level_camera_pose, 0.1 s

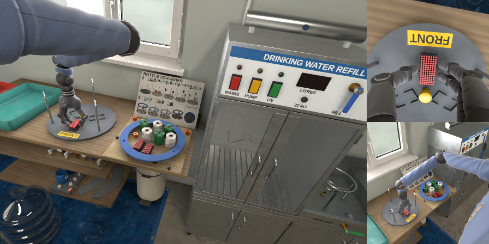R -538 711 920, 0 100 -2, -99 0 10, 47, tips 0 -36 176, 15 34 178, -15 34 178. Base. Camera 760, 7 57 82, 99 -11 0
R366678480500600498401500510047t500500500i500500500m500500500 B500500500

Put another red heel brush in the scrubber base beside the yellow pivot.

R366677480500600498401500510048m500501500
